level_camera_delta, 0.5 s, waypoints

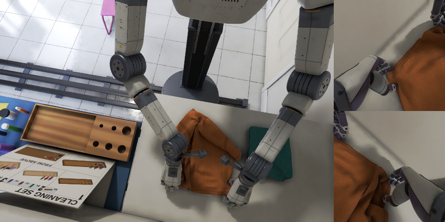R 18 877 -15, 0 100 -1, -11 -1 -99, 40, tips 15 19 124, 21 75 125, 4 74 125, -13 75 121, -28 77 109. L 240 877 -70, 0 100 0, 36 0 93, 40, tips 15 -19 124, 21 -74 125, 4 -74 125, -13 -75 122, -28 -77 109. Base. Camera 893, -2 95 30, 100 2 0

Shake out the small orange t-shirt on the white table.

R500502500500500500501t500500500i500499500m500501501r500499500l501500500 L500505500500501501499t500500500i500500501m500500500r500500500l500500500 B500499500
